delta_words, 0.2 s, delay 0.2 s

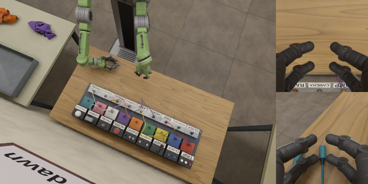R -187 1197 544, 88 45 11, 12 0 -99, 12, tips 18 -14 145, 18 13 145, -18 14 145, -18 -14 145. L 33 1073 406, 0 100 0, 91 0 -41, 24, tips 18 20 147, 18 -20 147, -18 -20 147, -18 20 147. Base. Camera 1237, 0 97 25, 100 0 0

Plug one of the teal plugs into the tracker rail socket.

R down 18 away 1 cw 1 tipright 1 open 5t500498501i500504502m500502502r500498502 L right 0 tipaway 0 open 1t500500500i500501500m500500500r500501500 B500500500
